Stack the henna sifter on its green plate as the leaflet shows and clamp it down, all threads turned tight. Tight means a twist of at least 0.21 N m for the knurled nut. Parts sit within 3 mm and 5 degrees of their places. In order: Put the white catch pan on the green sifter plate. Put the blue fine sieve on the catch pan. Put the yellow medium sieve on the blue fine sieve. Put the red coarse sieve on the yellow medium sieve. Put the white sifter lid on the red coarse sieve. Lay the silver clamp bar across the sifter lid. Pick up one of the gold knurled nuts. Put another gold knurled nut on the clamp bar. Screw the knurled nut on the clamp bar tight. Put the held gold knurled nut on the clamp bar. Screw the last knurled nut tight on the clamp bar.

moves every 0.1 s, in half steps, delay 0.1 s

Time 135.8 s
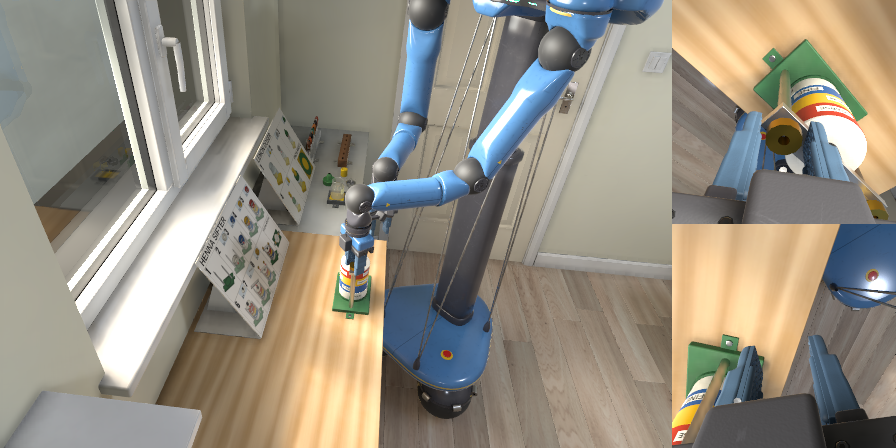C537 R540742551500600500595500533040e569679625 L518730495500600500441500581036e593668522

L502500500500390500500
L502498500500392500500
L500498500500392500500
L500500500500392500500
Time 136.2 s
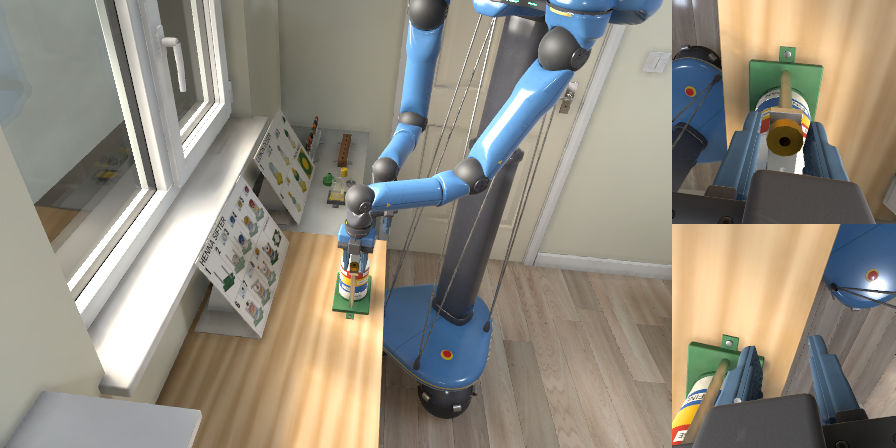C537 R540742551500600500595500533040e569679625 L518730495500600500400500501036e593668522

L500500500500392500500
L500500502500390500500
L500498502498390500500
L500500500498392500500
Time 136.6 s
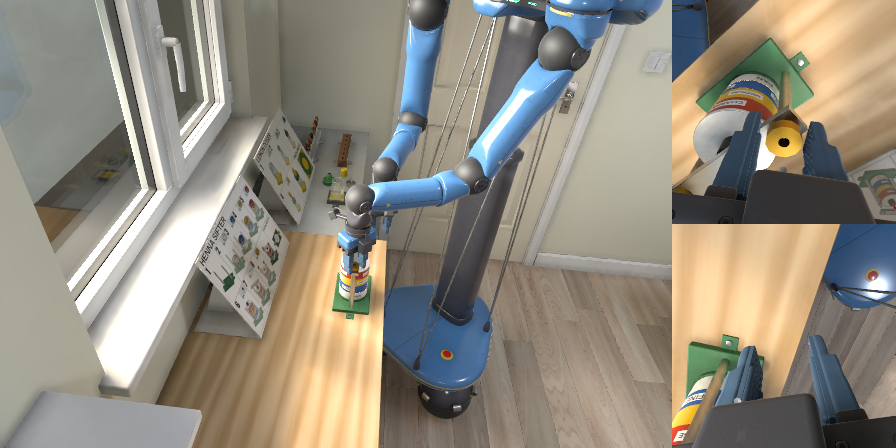C537 R540742551500600500595500533040e569679625 L518730495500600501424500434036e593668522

L500500500500392500500
L500498500500396500483
L500498500500430500500
L500500500500464500500
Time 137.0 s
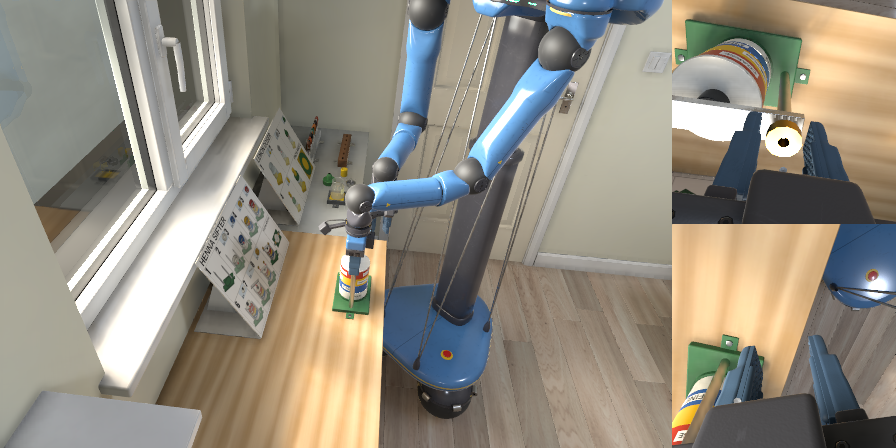C537 R540742551500600500595500533040e569679625 L518730496500600500502500400036e593668522

hold
hold
hold
hold
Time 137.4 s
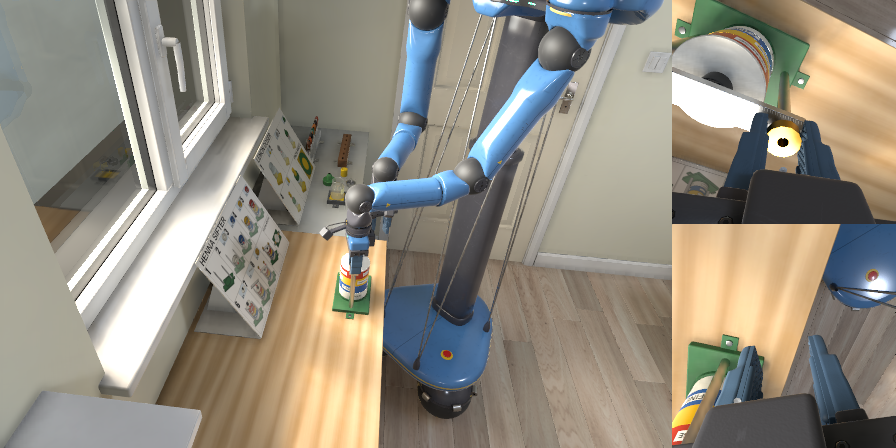C537 R540742551500600500595500533040e569679625 L518730496500600500511500401026e593668522

L500498500500500500492
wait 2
L500500500500546500500
L500500500500592500500
L500500500500608500500
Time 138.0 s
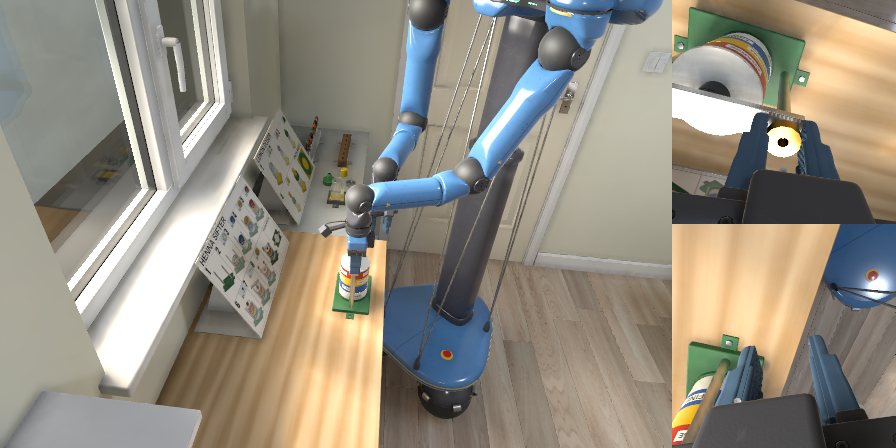C537 R540742551500600500595500533040e569679625 L518730495500600500487500401026e593668522

L500500500500608500500
L500500502500608500500
L500500502500608500500
L500500502500610500500
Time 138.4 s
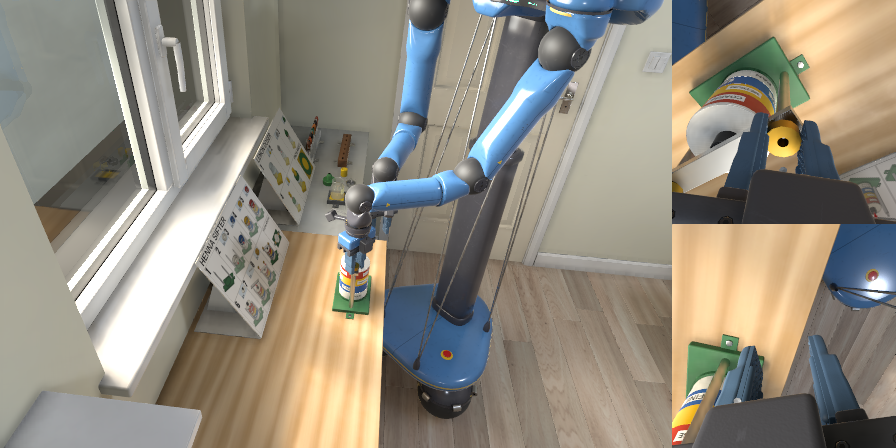C537 R540742550500600500595500533040e569679625 L518730495500600500419500441026e593668522

L502500502500610500500
L502500502502608500500
L502500502502608500500
L502500502500610500500
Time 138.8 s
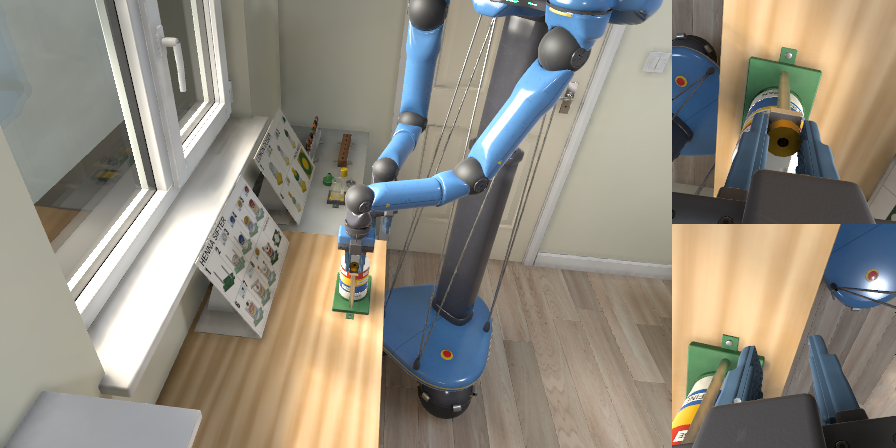C537 R539742550500600500595500533040e569679625 L518730495500600500402500520026e593668522

L502500502500610500500
L502500502500608498500
L504500502500608498500
L504500502500610500500
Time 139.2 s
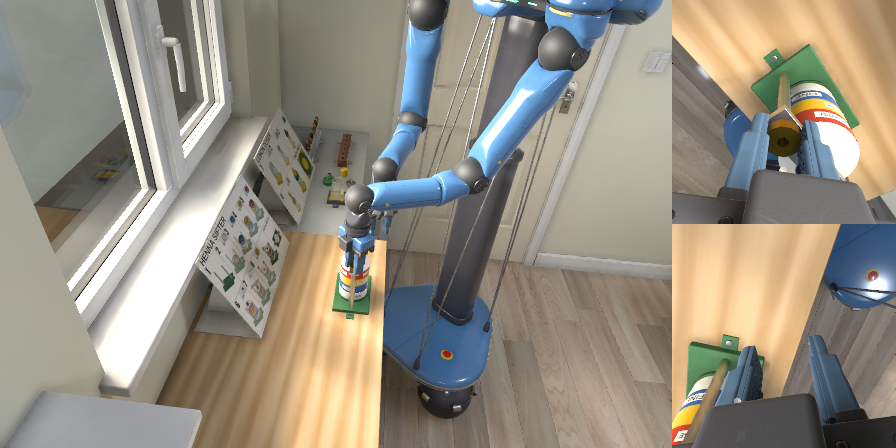C537 R539742550500600500595500533040e569679625 L518730495500600500458500591026e593668522

L504500502500610498500
L504500502500608498500
L504500500500608500500
L504500500500610500500
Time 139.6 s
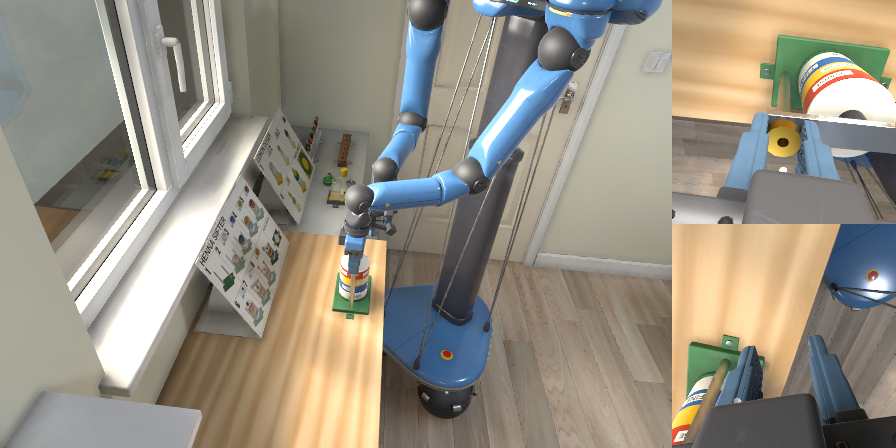C537 R539742551500600500595500533040e569679625 L518730496500600500538500593026e593668522

L504500500500610498500
L504500500500608498500
L504500500500608500500
L504500500500608500500
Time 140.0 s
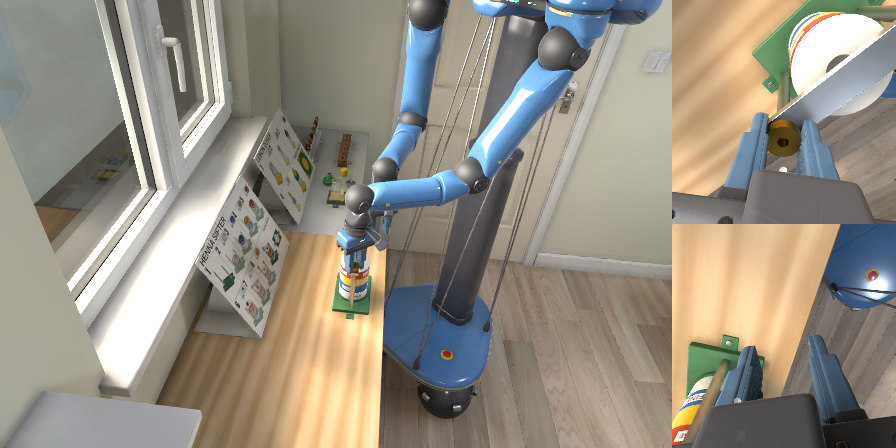C537 R539742551500600500595500533040e569679625 L518730496500600500594500535026e593668522

L502500498500608500500
L502500498500608500500
L502500498500610500500
L502500498500610500500
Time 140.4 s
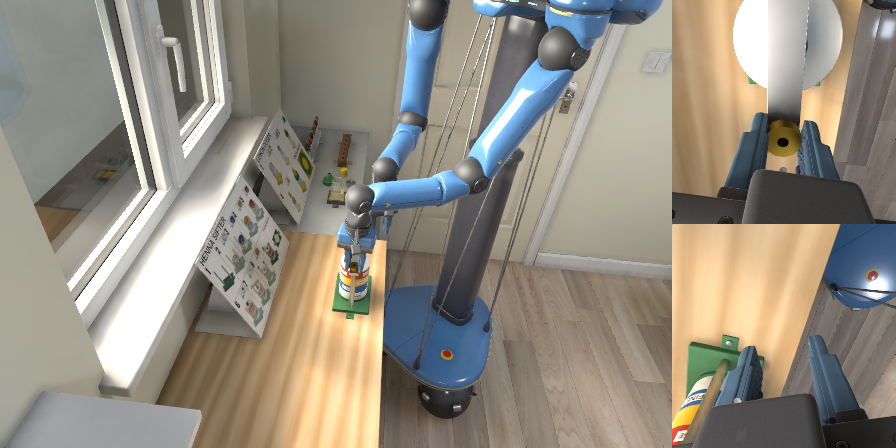C537 R540742551500600500595500533040e569679625 L518730496500600500593500464026e593668522

L502500498500602500510
L502500500500570500500
L500500500500536500500
hold
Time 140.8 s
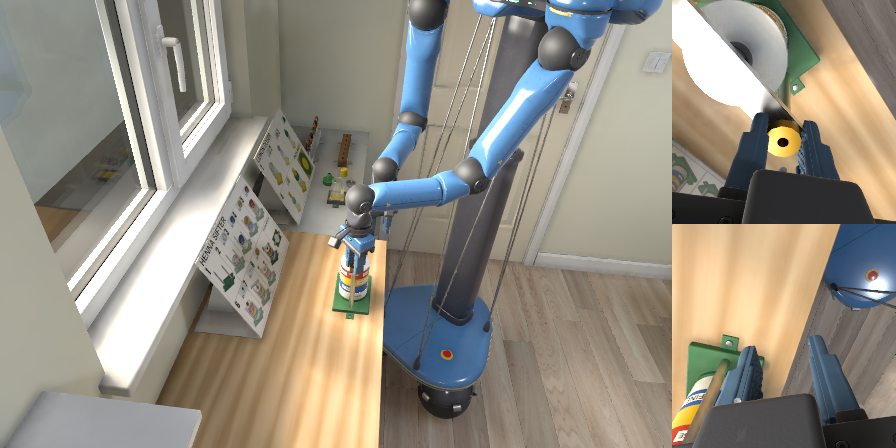C537 R540742551500600500595500533040e569679625 L518730496500600500554500416033e594668522

L500498500
L500498500500500500500
hold
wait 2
L500500500500454500500
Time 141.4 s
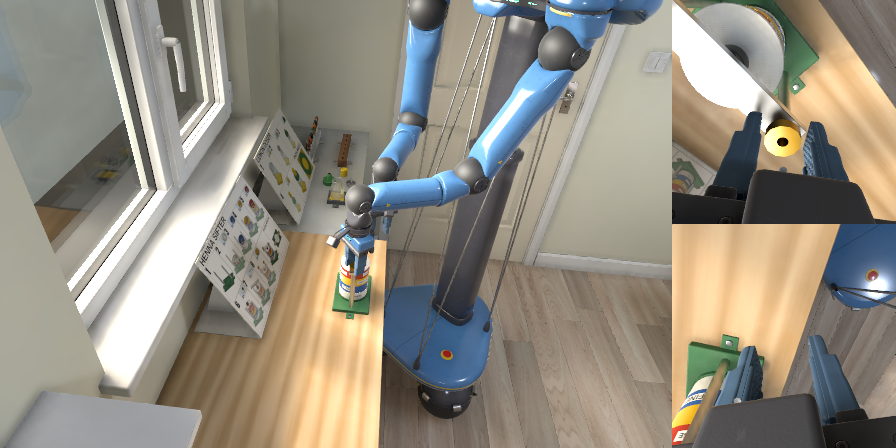C537 R540742551500600500595500533040e569679625 L518730496500600500552500414036e593668522

L500500500500410500500
L500498500500394500500
L500498500498392500500
L502500500498392500500
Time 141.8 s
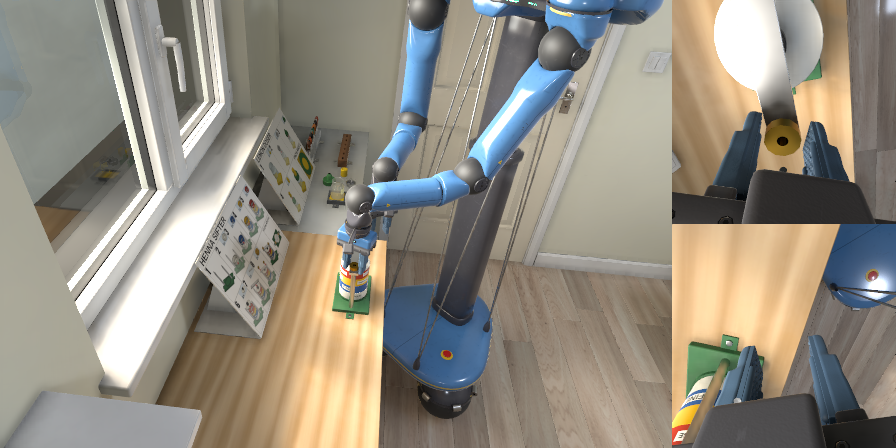C537 R540742551500600500595500533040e569679625 L518730495500600500596500472036e593668522

L502500500500392500500
L500500500500392500500
L500500500500392500500
L500500500500392500500
